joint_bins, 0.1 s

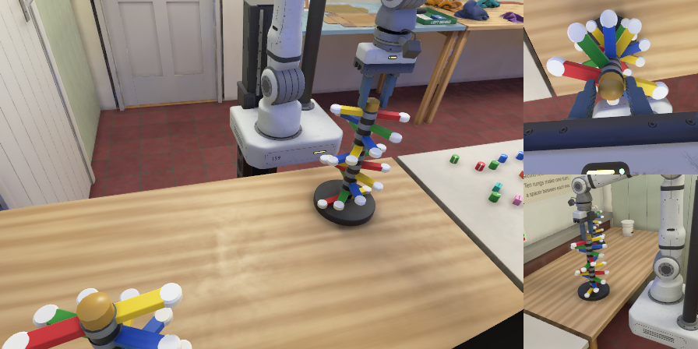R joints -11 -5 112 0 74 -162, 421 70 1199, 0 0 -100, -12 -99 0, 38. Torso joints 520. Base. Camera 983 -379 1522, -73 26 -63, 30 95 5

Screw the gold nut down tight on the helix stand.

128 128 128 128 128 128 64 128 128 128 128
